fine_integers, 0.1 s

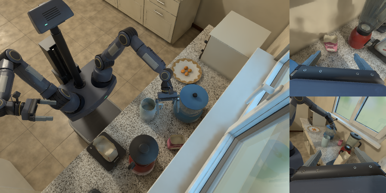R 236 -287 430, 68 68 -28, 72 -54 43, 110. L 644 168 252, 55 -48 -69, -69 -72 -4, 110. Camera 810 -320 1364, -27 38 -89, 76 65 4
23630,-28655,42976,-19174,-13863,-17532,11000,64377,16792,25228,24663,-10122,10880,11000

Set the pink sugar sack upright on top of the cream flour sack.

23638,-28650,42977,-19159,-13872,-17536,11000,68858,15320,22113,25045,-10447,9803,11000
